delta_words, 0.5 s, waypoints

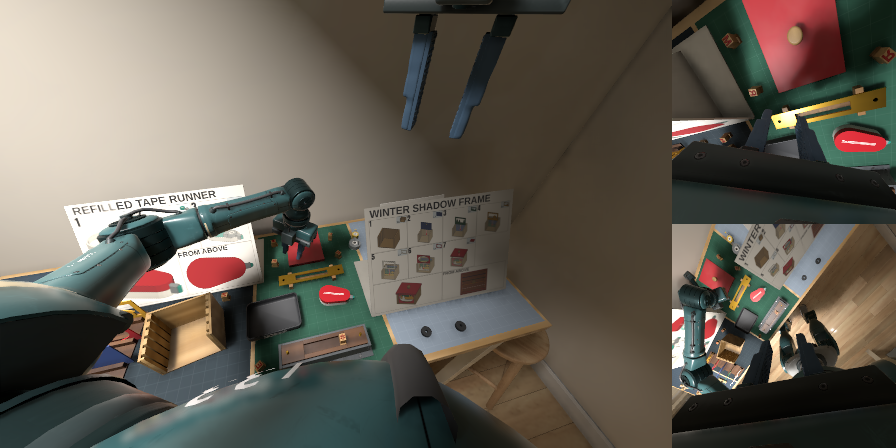R 94 72 226, 0 100 1, 89 1 -46, 34. L -128 510 426, -20 98 -1, 92 18 -35, 34. Base. Head 15 43. Camera 608, 0 68 73, 100 0 0

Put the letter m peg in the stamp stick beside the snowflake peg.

R right 0 L left 76 down 19 away 102 tipaway 9 ccw 36 tipleft 4 B500500500
